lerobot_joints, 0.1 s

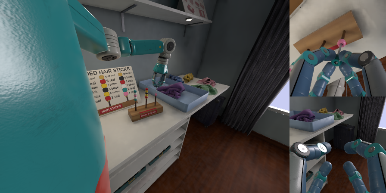R joints 3 29 -71 108 -87 -41 -124, 320 -28 147, 85 53 0, 38 -61 -70, 30, tips 0 -22 123, 22 0 123, 0 21 123, -22 0 123. L joints 43 57 -32 68 -117 101 18, 482 510 193, -13 9 -99, 98 17 -12, 12, tips 0 11 123, 13 0 123, 0 -14 124, -12 0 123. Torso joints 565. Base. Head 58 28. Camera 124 77 407, 47 75 -47, 85 -53 0
{"right_j1.pos": 3.3, "right_j2.pos": 28.8, "right_j3.pos": -71.0, "right_j4.pos": 108.3, "right_j5.pos": -87.2, "right_j6.pos": -40.7, "right_j7.pos": -123.5, "right_grip.pos": 23, "right_thumb_x.pos": 0.0, "right_thumb_y.pos": -21.7, "right_thumb_z.pos": 123.1, "right_index_x.pos": 21.5, "right_index_y.pos": 0.0, "right_index_z.pos": 123.0, "right_middle_x.pos": 0.0, "right_middle_y.pos": 21.2, "right_middle_z.pos": 123.2, "right_ring_x.pos": -21.5, "right_ring_y.pos": 0.0, "right_ring_z.pos": 123.0, "left_j1.pos": 42.7, "left_j2.pos": 57.2, "left_j3.pos": -32.2, "left_j4.pos": 68.3, "left_j5.pos": -117.2, "left_j6.pos": 100.7, "left_j7.pos": 18.4, "left_grip.pos": 10, "left_thumb_x.pos": 0.0, "left_thumb_y.pos": 11.4, "left_thumb_z.pos": 123.2, "left_index_x.pos": 13.3, "left_index_y.pos": 0.0, "left_index_z.pos": 123.5, "left_middle_x.pos": 0.0, "left_middle_y.pos": -14.2, "left_middle_z.pos": 123.7, "left_ring_x.pos": -12.4, "left_ring_y.pos": 0.0, "left_ring_z.pos": 122.9, "t1.pos": 564.6, "forward.pos": 0.0, "left.pos": 0.0, "turn_left.pos": 0.0, "pan.pos": 58.1, "tilt.pos": 28.0}

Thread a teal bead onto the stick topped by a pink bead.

{"right_j1.pos": 3.3, "right_j2.pos": 28.8, "right_j3.pos": -71.0, "right_j4.pos": 108.3, "right_j5.pos": -87.2, "right_j6.pos": -40.7, "right_j7.pos": -123.5, "right_grip.pos": 23, "right_thumb_x.pos": 0.0, "right_thumb_y.pos": -21.8, "right_thumb_z.pos": 122.8, "right_index_x.pos": 21.3, "right_index_y.pos": 0.0, "right_index_z.pos": 123.2, "right_middle_x.pos": 0.0, "right_middle_y.pos": 21.5, "right_middle_z.pos": 123.3, "right_ring_x.pos": -21.3, "right_ring_y.pos": 0.0, "right_ring_z.pos": 123.2, "left_j1.pos": 41.4, "left_j2.pos": 55.9, "left_j3.pos": -33.2, "left_j4.pos": 66.7, "left_j5.pos": -118.1, "left_j6.pos": 97.9, "left_j7.pos": 17.9, "left_grip.pos": 0, "left_thumb_x.pos": 0.0, "left_thumb_y.pos": 6.2, "left_thumb_z.pos": 120.8, "left_index_x.pos": 4.6, "left_index_y.pos": 0.0, "left_index_z.pos": 119.6, "left_middle_x.pos": 1.0, "left_middle_y.pos": -5.2, "left_middle_z.pos": 119.7, "left_ring_x.pos": -7.2, "left_ring_y.pos": 0.0, "left_ring_z.pos": 120.7, "t1.pos": 564.6, "forward.pos": 0.0, "left.pos": 0.0, "turn_left.pos": 0.0, "pan.pos": 58.1, "tilt.pos": 28.0}
